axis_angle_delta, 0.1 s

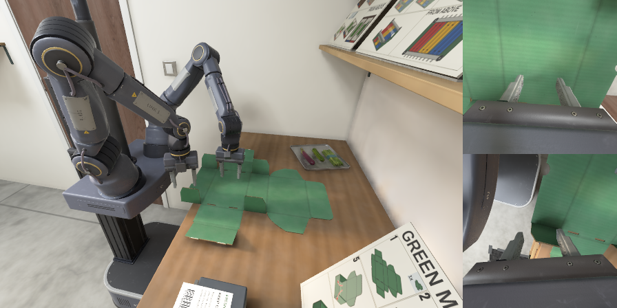R 297 -111 906, 0 0 -100, 93 36 0, 60. L 437 36 861, 0 0 -100, -100 -1 0, 60. Base. Camera 593 -679 1381, -18 85 -50, 98 21 0

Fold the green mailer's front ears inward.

right position: -0.1 0.0 -0.1; rotation: 0.38 0.66 -0.64 0.2
left position: -0.1 -0.1 0.0; rotation: -0.08 0.03 -1.00 0.5
base: 0.0 0.0 0.0
